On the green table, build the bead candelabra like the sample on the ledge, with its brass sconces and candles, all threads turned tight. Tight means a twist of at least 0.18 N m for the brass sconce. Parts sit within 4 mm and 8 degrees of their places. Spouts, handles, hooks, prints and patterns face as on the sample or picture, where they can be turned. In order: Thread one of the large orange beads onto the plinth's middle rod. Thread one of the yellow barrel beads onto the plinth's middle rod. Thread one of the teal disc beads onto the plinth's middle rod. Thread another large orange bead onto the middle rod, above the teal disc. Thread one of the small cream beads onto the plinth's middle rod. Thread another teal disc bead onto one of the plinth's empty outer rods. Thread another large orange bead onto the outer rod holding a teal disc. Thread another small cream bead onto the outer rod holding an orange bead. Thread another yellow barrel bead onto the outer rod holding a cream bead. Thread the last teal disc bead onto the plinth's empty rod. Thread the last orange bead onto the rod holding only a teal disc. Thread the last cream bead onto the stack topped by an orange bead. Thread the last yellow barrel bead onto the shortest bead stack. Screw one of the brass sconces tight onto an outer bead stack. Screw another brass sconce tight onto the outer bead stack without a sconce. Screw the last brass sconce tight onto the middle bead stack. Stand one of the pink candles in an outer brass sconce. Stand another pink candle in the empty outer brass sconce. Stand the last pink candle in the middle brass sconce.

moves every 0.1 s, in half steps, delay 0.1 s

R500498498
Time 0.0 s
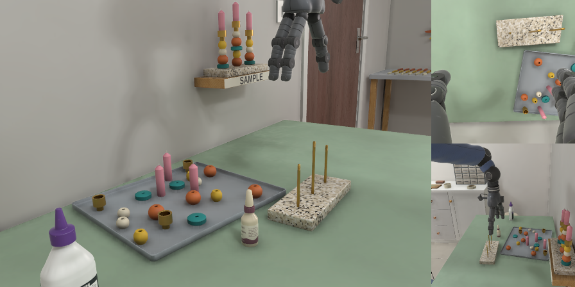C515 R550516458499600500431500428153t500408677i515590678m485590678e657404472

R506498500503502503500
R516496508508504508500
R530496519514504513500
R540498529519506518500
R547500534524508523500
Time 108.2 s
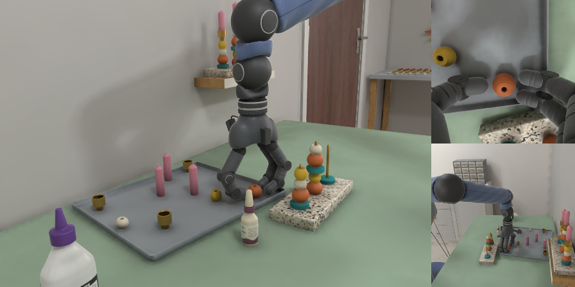C515 R519581437500600500585500552039t500468658i515530660m485529660e609451479

hold
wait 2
Rt500508500i500495500m500495500
hold
Ri500495500m500495500
Ri500495500m500495500
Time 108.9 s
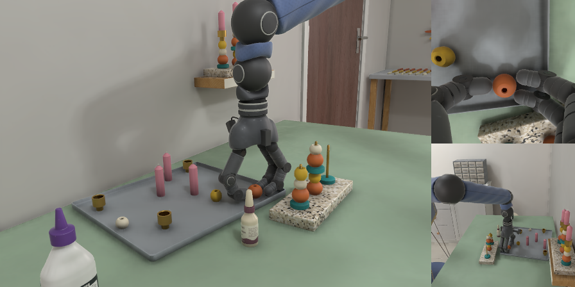C515 R520582437500600500585500552029t500475658i515526660m485526660e609452479

Ri500495500m500495500
Rt500496500i500499500m500495500
R500498498t500498499i500499499m500499499
Rt500501499i500499499
R500494498t500502499
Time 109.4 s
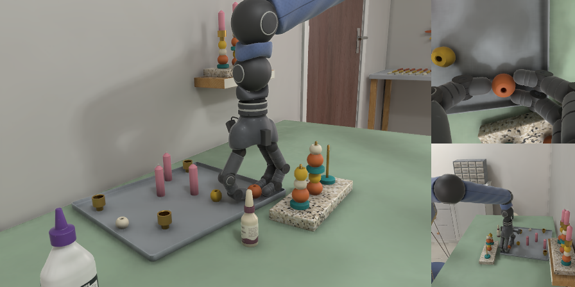C515 R520582437500600500585500552027t500473658i515523660m485521660e609452479

R501486498t500503500i500498500
R504468499m500499500
R508448500500502500500
R523430501500506500500i500498499
R546422503500512500500e558472510
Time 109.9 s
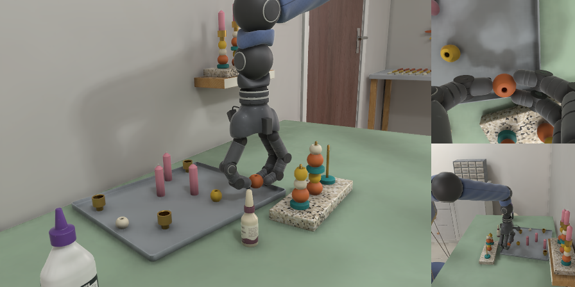C515 R522572438500600500586500550025t500475659i515522660m485522660e614448480

R565422506500518500500i500497499e576474514
R577426510500522498500e584482516
R581432511500522498500e588490515
R583438510500522498500
R585444510500524498500t500502499m500499500
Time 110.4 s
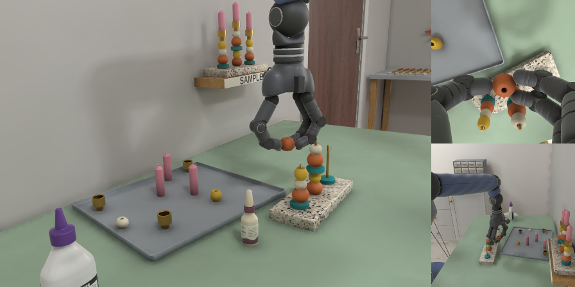C515 R540555440499600500594501535025t500475659i515522660m485522660e633443483

R589448509500526498500t500503499m500498500
R578462507501522498500e580504505
R561482505501516496500e555492499
R538494503499510496500e536490497
hold
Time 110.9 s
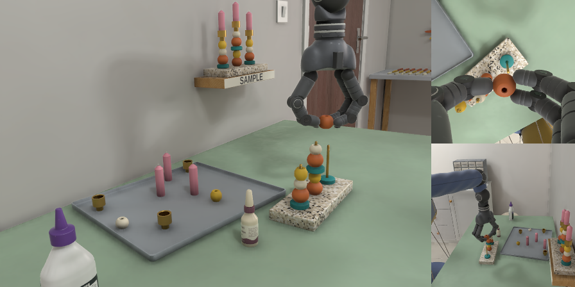C515 R559546443499600500599501517024t500475659i515522660m485521660e656443485

R504498499
hold
hold
R501512496
R501530496
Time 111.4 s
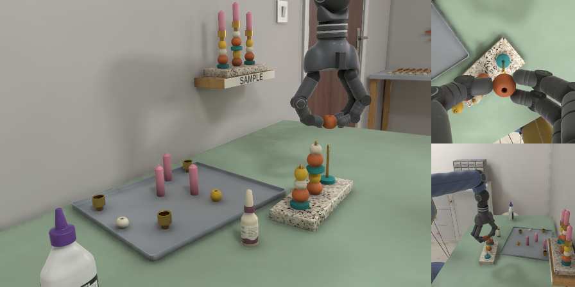C515 R560546443500600500599500516024t500475659i515522660m485521660e658442485

R501536496
R501532498
R501522498
R501514496
R501510496
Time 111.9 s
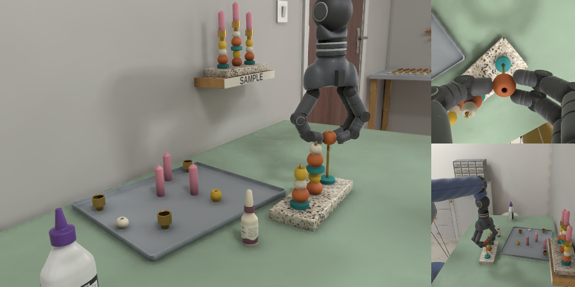C515 R560555443500600500599500516024t500475659i515522660m485521660e656446486

R501508498
hold
hold
hold
R501522498e500506502
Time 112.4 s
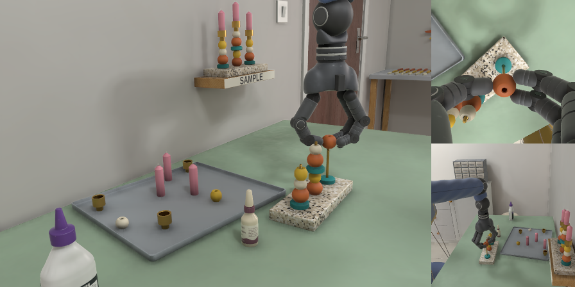C515 R560557443500600500599500516024t500475659i515522660m485521660e656447486

R501546498
R501554498
R501548498
R501540498i500496498
R501532498
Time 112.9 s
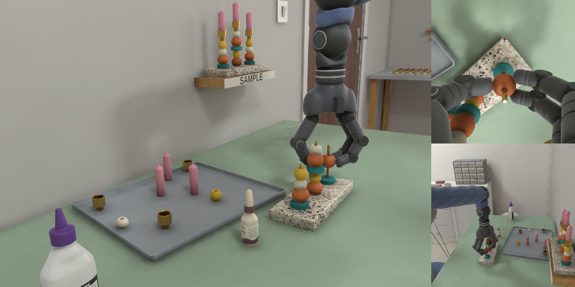C515 R560570443501600499599500516024t500475659i515522660m485521660e652451487

R500520498
R501510498
R501504498
hold
hold
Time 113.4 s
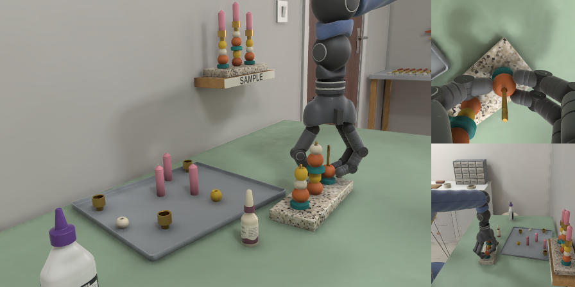C515 R560574443500600500599500516024t500475659i515522660m485521660e652453487

hold
Rt500501500i500498500m500499500
R501498498t500500499i500499500m500499500
Rt500498500i500502500m500502500
R500496498t500497500i500503500m500503500
R500488498e504492499
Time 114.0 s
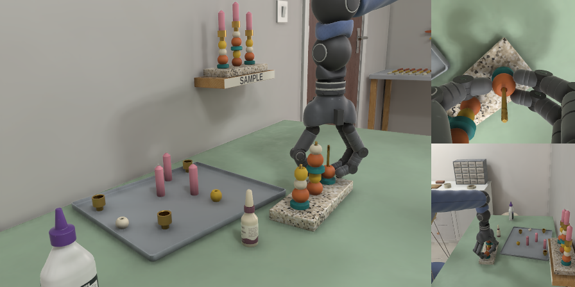C515 R560574443500600500599500516026t500474659i515523660m485522661e652453487

R501476498m500502500
R501452498t500500499m500502500
R497428497502502500500t500501500
R486410493502504500500
R468406487500506500500e487452489
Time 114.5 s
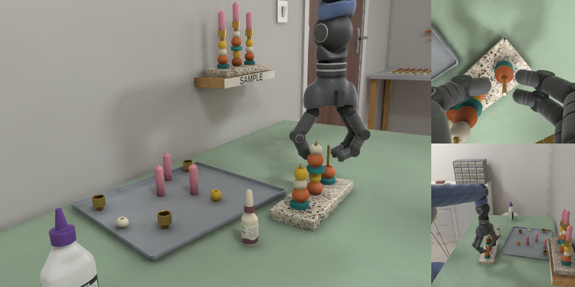C515 R560562442500600500599500515030t500473658i515525661m485525661e654449486

R439424480500512500500
R415452472500518498500
R401478465500522498500
R396490464500522500500
R396500464500522502500e392480471
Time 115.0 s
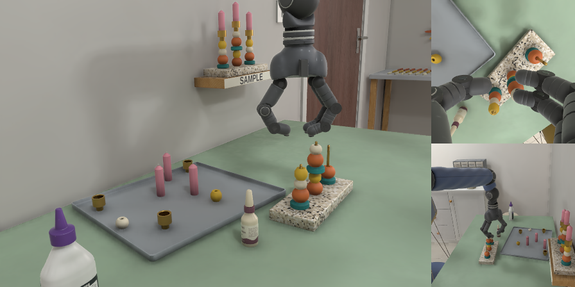C515 R539548436500600500600500500030t500473659i515525661m485525661e637437482

R401506465500522502500
R400512463500522502500
R401518465500522502500
R399522465500522502500e398510463
R397522466500522502500e402512461
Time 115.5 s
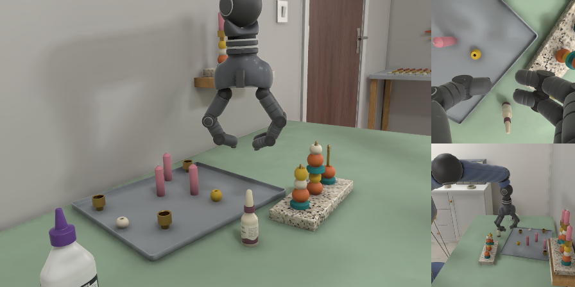C515 R512552427501600500598499479030t500473659i515525661m485525661e607434473

R399524465500520502500e405518460
R401528467500520502500
R401530467501522504500
R404532468503522503500
R404534468502522501500
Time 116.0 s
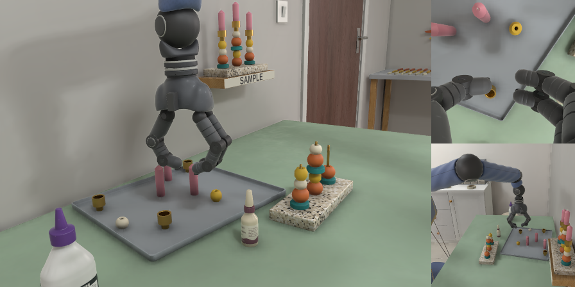C515 R484560418501600500592499460030t500473659i515525661m485525661e580438460

R405536468500520502500e416536445
R406538470500520502500
R413538472501518504500
R432538476501514504500
R455532484503510503500
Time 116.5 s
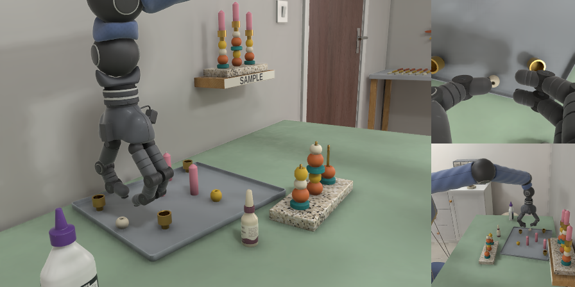C515 R459570409501600499583499444030t500473659i515525661m485525661e557447445

R478516493502506501500
R496502499500502502500
hold
R502498500
R500500498
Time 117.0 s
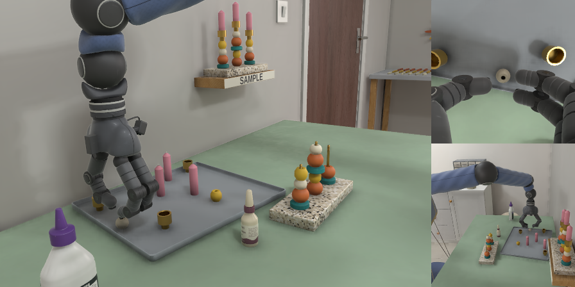C515 R455574408500600500581500441030t500473659i515525661m485525661e552451441

R500512500
R500524502
R500530502
R500528500
R501520498
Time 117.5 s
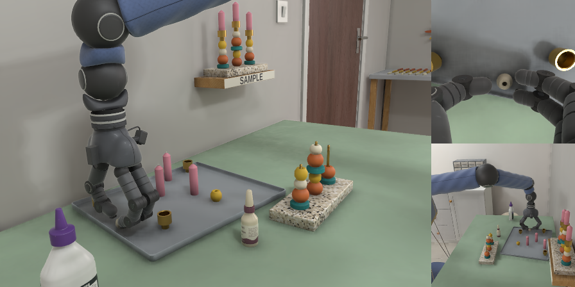C515 R454579409500600500581500441030t500473659i515525661m485525661e552454441

R501510498
R501502498
hold
hold
Rt500504500i500495500m500495500
Rt500505500
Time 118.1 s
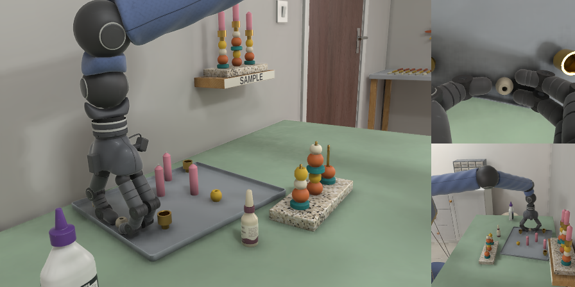C515 R454582409500600500581500441028t500474659i515524661m485525660e551457441

Rt500505500i500494500m500494500
Rt500504500i500494500m500494500
Ri500494500m500494500
Rt500503500i500494500m500494500
Rt500499499i500499499m500499499
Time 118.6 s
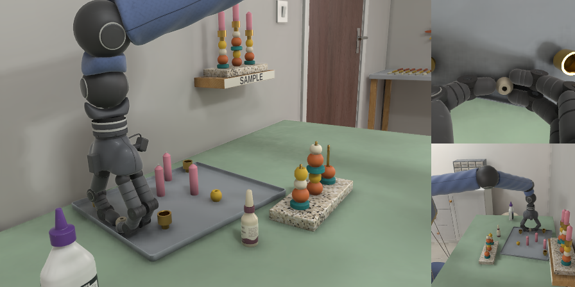C515 R454582409500600500581500441015t500479659i515517661m485517661e551457441

Rt500501499i500499499m500499499
R501496498t500501498i500499498
R501490498t500503499i500498499m500498499
R502478500
R513458503e509474504
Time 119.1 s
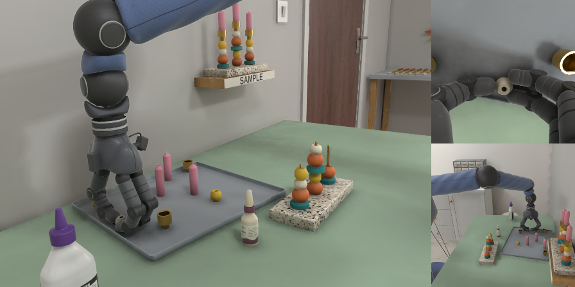C515 R454580409500600500581500441014t500479658i515516660m485516660e552456441

R529440507i500498499
R558436517m500497499
R582444525
R596452530
R600458529
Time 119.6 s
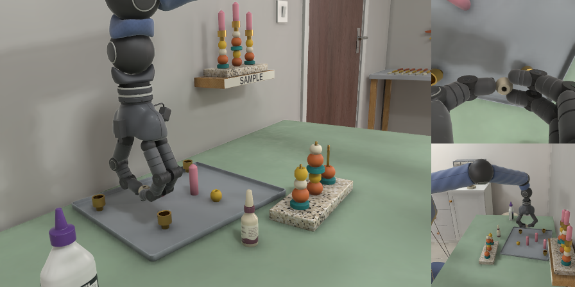C515 R471566414499600500581501441014t500479658i515516660m485516660e567445453

R598460529
R598464531e582478550
R600466531
R602466530
R602468530
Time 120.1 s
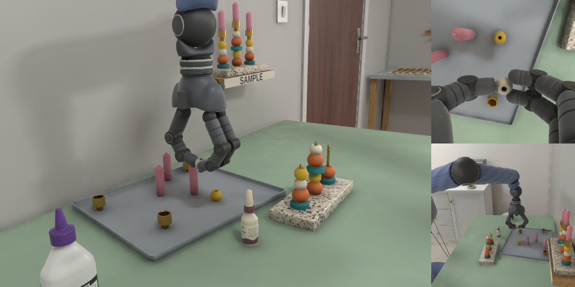C515 R495558422499600500581501441014t500479658i515516660m485515660e587440465

R603470532
R603472532e596494538
R602472530e597496534
R602474530e601502533
R603476532
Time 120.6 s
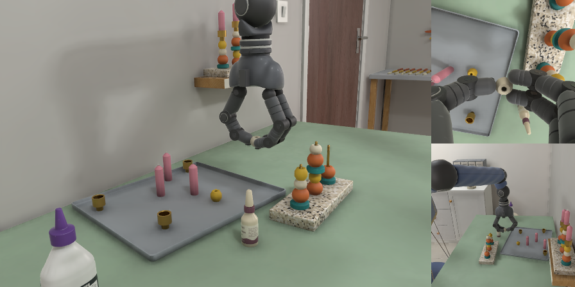C515 R523551431499600500581501441014t500479658i515516660m485515660e614438477

R603478532
R603482532
R603486532e608524521
R596490530e605524515
R578500524e584514508
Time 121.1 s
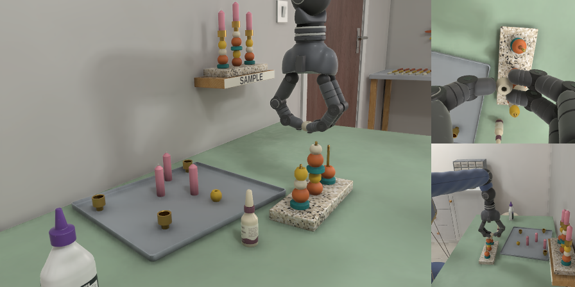C515 R551546440499600500581501441014t500479658i515516660m485515660e644442484

R553510516e552506502
R526508506e525500500
R508502500
hold
hold
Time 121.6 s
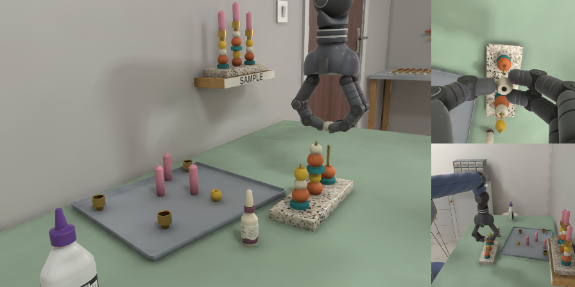C515 R560548443500600500581500441014t500479658i515516660m485515660e657444485

R504514499
R504532499
R503534497
R501528498
R501520498
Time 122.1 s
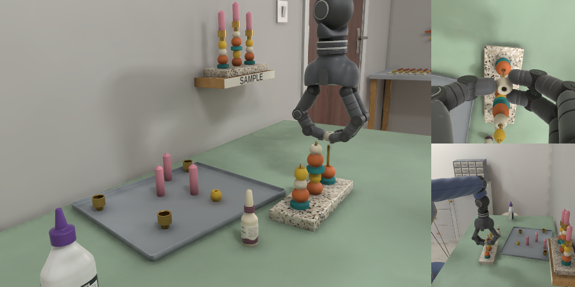C515 R561554443500600500581500441014t500479658i515516660m485515660e657446485

R501512498
R501504498
hold
Ri500499500m500499499
hold
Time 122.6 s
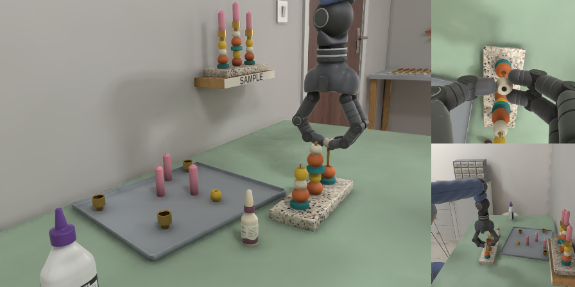C515 R561557443500600500581500441014t500479658i515516660m485515660e656448486

R501500498
R501518498
R501534498e492512502
R500538498e495510503
R501534498
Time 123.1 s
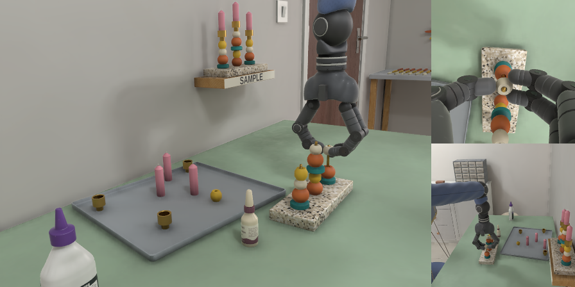C515 R561562443500600500581500441014t500479658i515516660m485516660e655449486

R501524498
R501512498
R501504498
hold
hold
